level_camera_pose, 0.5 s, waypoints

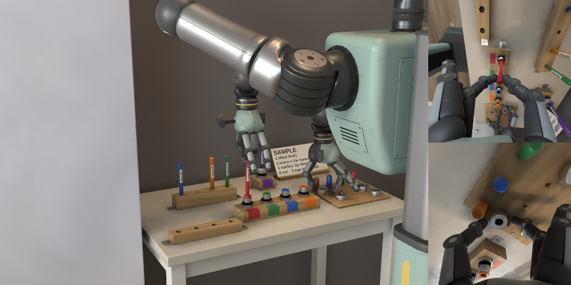R 327 619 1692, 3 100 -1, 94 -3 -35, 42, tips 0 -31 145, 23 99 132, 0 29 146, -23 102 129. L 84 481 1537, 0 100 -5, -40 5 91, 5, tips 0 13 144, 23 -84 143, 0 -10 146, -23 -78 145. Base. Camera 647, 0 27 96, 100 2 0
R582655673503600499594497465042t500500500i500500500m500500500r500500500 L521620634500600495460505591005t500500500i500500500m500500500r500500500 B500500500

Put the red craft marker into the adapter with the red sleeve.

R582655673503600499593497465043i500503497 L521628634501600495460505591000t500490496i500496497m500516493
